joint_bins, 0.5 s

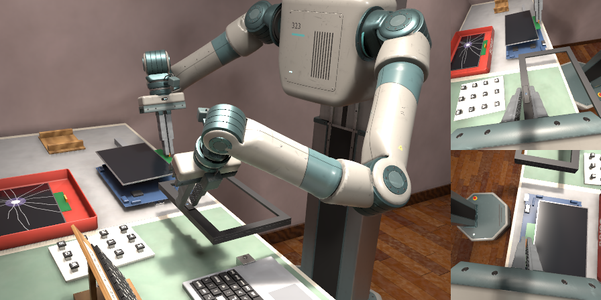R joints 29 51 -31 132 -108 99 -21, 445 -244 66, 4 28 -96, 98 -19 -1, 3. L joints 46 24 -32 90 -101 99 -58, 621 96 88, -12 -59 -80, -98 20 0, 22. Torso joints 725. Base. Camera 1152 838 531, -61 -71 -34, -76 64 3

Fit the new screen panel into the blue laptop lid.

124 124 117 127 113 121 131 1 128 128 128 128 128 128 128 0 128 128 128 128
